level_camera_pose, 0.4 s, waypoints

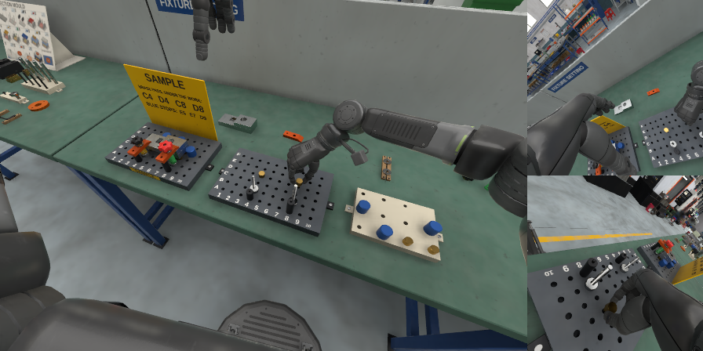R 102 486 380, 0 100 0, -99 0 -14, 6, tips 17 31 125, 15 60 126, 7 45 63, -11 43 56, -22 42 51. L -75 117 378, 0 100 0, -20 0 -98, 96, tips 15 12 123, 21 -106 124, 4 -106 125, -13 -107 122, -28 -104 102. Base. Head 12 50. Camera 546, 0 77 63, 100 0 0
R526622345500600500401500486006t500500500i500500500m500500500r500500500l500500500 L481529344500600500480500402096t500500500i500500500m500500500r500500500l500500500 B500500500 E500500

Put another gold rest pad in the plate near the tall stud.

R526624345500600500401500486000t500517494i503482493 E499500
